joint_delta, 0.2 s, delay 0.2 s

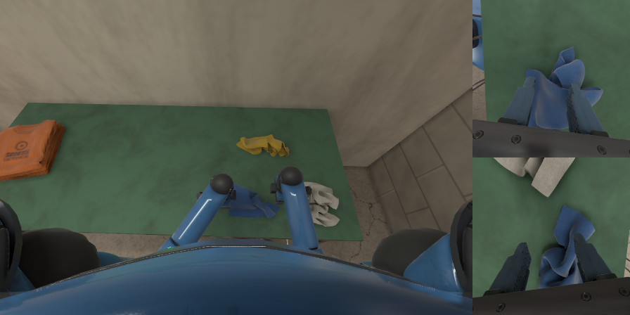R joints -7 -13 114 0 -97 -82, 368 -180 944, 6 0 -100, -100 2 -6, 60. L joints -34 -8 108 -2 -97 -58, 346 47 936, 7 0 -100, 100 -2 7, 44. Torso joints 840. Base. Head 0 60. Camera 97 1 1749, 50 0 -87, 0 -100 0

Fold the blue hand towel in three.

R536486475501521468500 L463507439516538537491 B500500500
